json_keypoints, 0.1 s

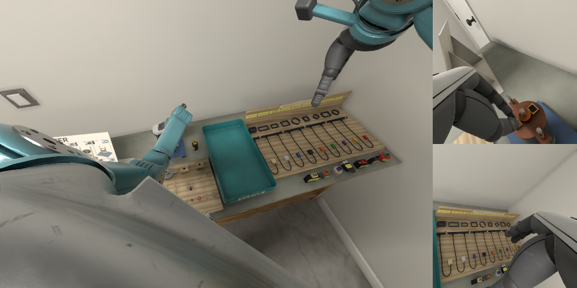R 458 22 577, 0 0 -100, 100 0 0, 96, tips 15 -12 123, 21 106 124, 4 106 125. L 379 537 153, 17 17 -97, 61 -79 -3, 0, tips 15 -37 124, 16 -59 125, 7 -45 62. Base. Camera 75 41 782, 51 33 -79, 55 -84 0
{"right": {"points": [458.4, 21.9, 696.9, 400.4, 21.9, 576.9, 516.4, 21.9, 576.9], "thumb": [15.0, -12.0, 123.1], "index": [21.2, 105.6, 124.3], "middle": [4.0, 106.3, 125.3]}, "left": {"points": [358.0, 517.3, 269.3, 384.8, 529.3, 152.6, 372.6, 545.2, 153.1], "thumb": [15.4, -37.1, 123.8], "index": [15.8, -58.8, 124.6], "middle": [6.7, -45.1, 62.5]}, "base": [0.0, 0.0, 0.000]}

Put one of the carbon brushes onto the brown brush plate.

{"left": {"points": [358.2, 517.4, 268.5, 385.2, 529.5, 151.7, 372.4, 544.9, 152.1], "thumb": [18.3, -51.1, 118.7], "index": [17.7, -45.2, 119.7], "middle": [6.7, -45.1, 62.4]}, "base": [0.0, -0.2, 0.000]}
